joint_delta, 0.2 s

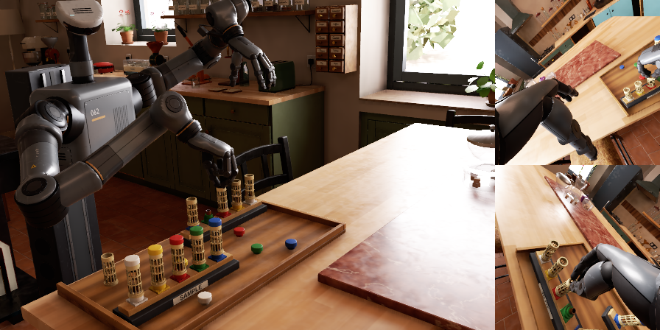R joints 39 55 -33 133 45 -88 52, 524 -112 132, 4 2 -100, 97 26 4, 3, tips 17 36 124, 24 55 123, 6 56 124, -13 40 67. L joints 90 85 -51 105 -84 83 -150, 500 163 334, 0 0 -100, -97 26 0, 96, tips 17 13 122, 29 -106 123, 6 -107 125, -18 -107 121. Torso joints 656. Camera 1047 -1196 549, -36 88 -30, 93 37 -4

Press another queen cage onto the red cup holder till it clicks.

R502498492490511492496505t501498500i501508502m500505502r500499499 L503493498492497503499500 T499
